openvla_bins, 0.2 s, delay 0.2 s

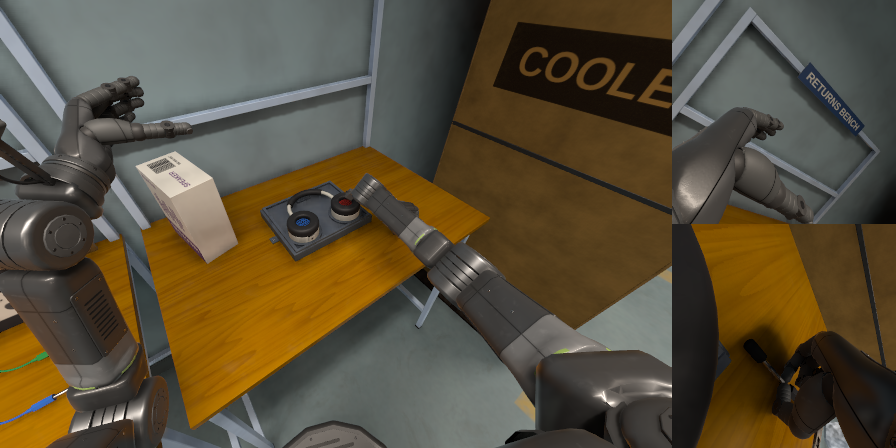R 210 26 804, 32 84 43, 72 -51 47, 0, tips 17 37 105, 19 53 107, 7 44 70, -10 41 62, -21 40 56. L -261 -170 375, 59 -55 59, 77 62 -19, 96, tips 15 12 123, 21 -106 124, 4 -106 125, -13 -107 122, -28 -104 102. Base. Camera 577, 0 -72 -70

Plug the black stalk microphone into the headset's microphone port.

127 124 124 128 127 127 0 128 128 128 128 126 128 128 128 127 128 129 126 128 129 127 128 128 128 128 128 128 255 128 128 128 128 128 128 128 128 128 128 128 128 128 128 128 128 128 128
